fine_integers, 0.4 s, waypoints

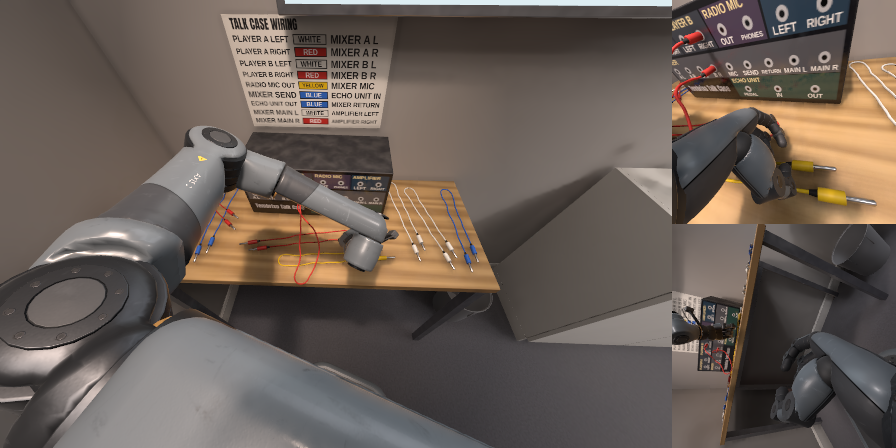R 81 -142 731, 21 96 19, 87 -10 -48, 12, tips 18 26 108, 26 66 109, 6 44 75, -13 40 67. L 508 89 817, 26 -27 -93, -58 -81 7, 12, tips 17 -26 107, 26 -66 109, 6 -44 75, -13 -40 67. Base. Head 21 52. Camera 120 27 1439, 57 22 -79, 36 -93 0
8130,-14238,73080,-13367,-6009,-10573,1250,1758,2618,10762,2574,6641,10874,560,4395,7452,-1308,3995,6670,50822,8857,81681,27854,-8729,4970,1231,1674,-2619,10713,2572,-6616,10862,560,-4385,7530,-1309,-4015,6701,0,0,0,3675,9089

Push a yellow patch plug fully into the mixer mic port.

8116,-14240,73080,-13365,-6010,-10574,1294,1737,2592,10802,2513,6678,10917,560,4396,7462,-1325,3990,6675,50725,8572,80096,27779,-8905,4945,1252,1671,-2599,10722,2554,-6630,10869,560,-4307,7480,-1311,-4016,6728,10,0,2,3654,9089
